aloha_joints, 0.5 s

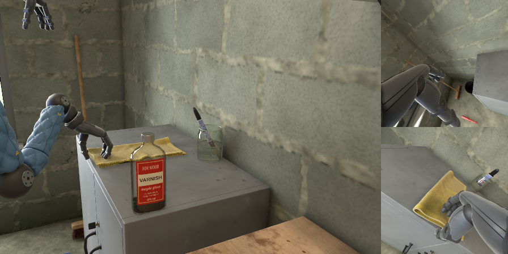R joints 2 12 -7 125 -18 -99 48, 413 -320 21, 1 -1 -100, 70 -71 1, 40, tips 17 19 124, 26 75 125, 6 75 125, -15 76 121. L joints 124 3 -84 78 -97 94 -106, 495 -57 452, 0 0 -100, -100 0 0, 96, tips 17 13 122, 29 -106 123, 6 -107 125, -18 -107 121. Torso joints 451. Camera -504 -958 448, 91 29 -29, 31 -95 2
[2.161, 0.052, -1.471, 1.353, -1.686, 1.644, -1.850, 1.00, 0.017, 0.013, 0.122, 0.029, -0.106, 0.123, 0.006, -0.107, 0.125, -0.018, -0.107, 0.121, 0.036, 0.217, -0.118, 2.181, -0.314, -1.736, 0.846, 0.42, 0.017, 0.019, 0.124, 0.026, 0.075, 0.125, 0.006, 0.075, 0.125, -0.015, 0.076, 0.121, 0.451]

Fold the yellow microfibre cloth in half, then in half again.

[2.161, 0.051, -1.471, 1.351, -1.686, 1.643, -1.851, 1.00, 0.017, 0.013, 0.122, 0.029, -0.106, 0.123, 0.006, -0.107, 0.125, -0.018, -0.107, 0.121, -0.146, 0.244, -0.350, 2.193, -0.759, -1.507, 1.104, 0.42, 0.017, 0.018, 0.124, 0.026, 0.075, 0.125, 0.006, 0.075, 0.124, -0.015, 0.076, 0.121, 0.451]
